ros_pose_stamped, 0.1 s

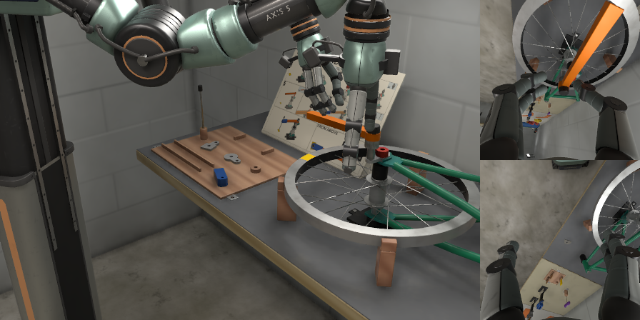R 619 -137 1159, 0 0 -100, 0 100 0, 126, tips 0 -75 146, 12 74 147, -12 74 147. L 532 205 1090, 42 -13 -90, 28 96 -1, 40, tips 0 29 145, 12 -28 147, -12 -28 146. Base. Camera 681 -831 1461, -29 85 -44, 95 32 -2
right_pose: {position: {x: 0.6189, y: -0.1367, z: 1.1593}, orientation: {x: -0.001, y: -1.000, z: 0.000, w: 0.002}}
right_gripper: {position: 0.1261}
right_thumb: {thumb_x: 0.0000, thumb_y: -0.0749, thumb_z: 0.1456}
right_index: {index_x: 0.0115, index_y: 0.0736, index_z: 0.1467}
right_middle: {middle_x: -0.0115, middle_y: 0.0736, middle_z: 0.1467}
left_pose: {position: {x: 0.5322, y: 0.2049, z: 1.0895}, orientation: {x: 0.135, y: 0.965, z: -0.036, w: 0.223}}
left_gripper: {position: 0.0397}
left_thumb: {thumb_x: 0.0000, thumb_y: 0.0290, thumb_z: 0.1454}
left_index: {index_x: 0.0115, index_y: -0.0279, index_z: 0.1465}
left_middle: {middle_x: -0.0115, middle_y: -0.0278, middle_z: 0.1463}
base: {forward: 0.0000, left: 0.0000, turn_left: 0.000}

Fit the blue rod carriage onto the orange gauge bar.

right_pose: {position: {x: 0.6188, y: -0.1365, z: 1.1594}, orientation: {x: -0.001, y: -1.000, z: 0.001, w: 0.001}}
left_pose: {position: {x: 0.4867, y: 0.2106, z: 1.0786}, orientation: {x: 0.258, y: 0.914, z: 0.007, w: 0.314}}
left_gripper: {position: 0.0399}
left_thumb: {thumb_x: 0.0000, thumb_y: 0.0291, thumb_z: 0.1454}
left_index: {index_x: 0.0115, index_y: -0.0280, index_z: 0.1465}
left_middle: {middle_x: -0.0115, middle_y: -0.0279, middle_z: 0.1463}
base: {forward: -0.0001, left: 0.0001, turn_left: 0.000}
